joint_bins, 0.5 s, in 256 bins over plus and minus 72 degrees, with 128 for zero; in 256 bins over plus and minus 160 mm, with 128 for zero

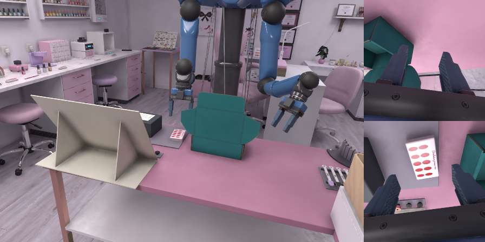R joints -12 2 116 -2 -107 6, 467 -140 111, 21 2 -98, -9 100 0, 82. L joints 29 3 113 33 -102 -60, 485 302 130, 41 -38 -83, 67 74 -1, 50. Torso joints 708. Base. Camera 1536 164 546, -89 -25 -39, -28 96 4

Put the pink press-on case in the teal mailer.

129 129 109 128 146 129 221 128 128 128 128 128 128 136 128 128 128 128
